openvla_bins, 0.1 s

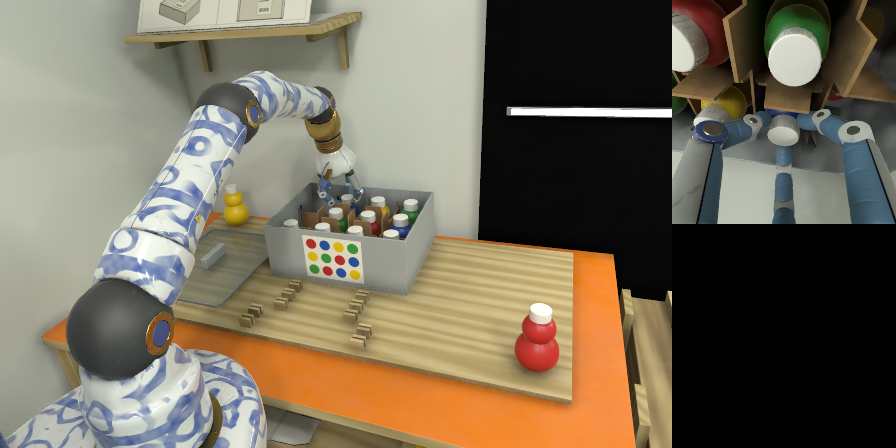R 26 -61 1199, 26 73 63, -70 -31 65, 32, tips 0 -23 147, 20 12 147, -22 13 146. Base. Camera 617, -9 -89 -45

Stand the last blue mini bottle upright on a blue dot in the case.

128 123 125 128 128 128 79 128 128 128 128 128 128 127 128 128 128 128 128
